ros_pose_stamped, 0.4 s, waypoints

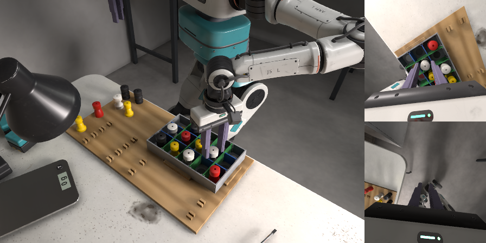R 318 -269 210, 0 0 -100, -84 -54 0, 24. L 307 415 68, 0 0 -100, 100 -3 0, 40. Base. Camera 637 828 669, -36 -64 -68, -87 49 -1
right_pose: {position: {x: 0.3185, y: -0.2690, z: 0.2097}, orientation: {x: 0.878, y: -0.479, z: -0.002, w: 0.000}}
right_gripper: {position: 0.0236}
left_pose: {position: {x: 0.3066, y: 0.4146, z: 0.0684}, orientation: {x: -0.718, y: -0.696, z: 0.000, w: 0.002}}
left_gripper: {position: 0.0397}
base: {forward: 0.0000, left: 0.0000, turn_left: 0.000}

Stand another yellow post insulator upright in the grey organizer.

right_pose: {position: {x: 0.3186, y: -0.2684, z: 0.2097}, orientation: {x: 0.878, y: -0.479, z: -0.003, w: -0.001}}
left_pose: {position: {x: 0.3141, y: 0.3956, z: 0.0951}, orientation: {x: -0.720, y: -0.694, z: -0.002, w: 0.001}}
